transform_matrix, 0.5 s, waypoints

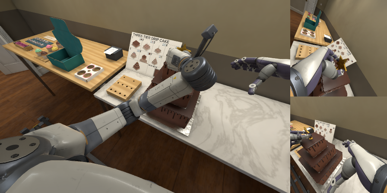R 564 -177 319, -12 63 -77, 98 20 0, 96, tips 15 -37 106, 21 130 106, 4 130 108, -12 131 105, -31 125 83. L 613 46 355, 93 -20 -32, -21 -98 0, 15, tips 15 -25 124, 15 -68 125, 6 -43 70, -10 -40 61, -21 -40 55. Base. Camera 123 28 592, 62 24 -74, 36 -93 0
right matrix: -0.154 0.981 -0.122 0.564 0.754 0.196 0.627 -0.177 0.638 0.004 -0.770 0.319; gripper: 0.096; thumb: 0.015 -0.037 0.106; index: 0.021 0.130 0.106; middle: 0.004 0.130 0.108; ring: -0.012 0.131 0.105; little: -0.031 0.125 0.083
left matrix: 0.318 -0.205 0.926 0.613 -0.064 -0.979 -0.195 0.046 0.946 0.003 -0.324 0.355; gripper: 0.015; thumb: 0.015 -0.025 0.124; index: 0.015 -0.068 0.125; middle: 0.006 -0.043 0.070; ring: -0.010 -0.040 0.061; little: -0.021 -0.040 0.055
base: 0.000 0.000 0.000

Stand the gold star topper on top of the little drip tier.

right thumb: 0.015 -0.036 0.106; index: 0.021 0.131 0.107; middle: 0.004 0.130 0.109; ring: -0.012 0.131 0.104
left matrix: 0.321 -0.137 0.937 0.614 -0.046 -0.991 -0.129 0.047 0.946 -0.002 -0.325 0.355; gripper: 0.001; thumb: 0.015 -0.035 0.122; index: 0.016 -0.058 0.123; middle: 0.006 -0.043 0.065; ring: -0.010 -0.041 0.057; little: -0.021 -0.040 0.052
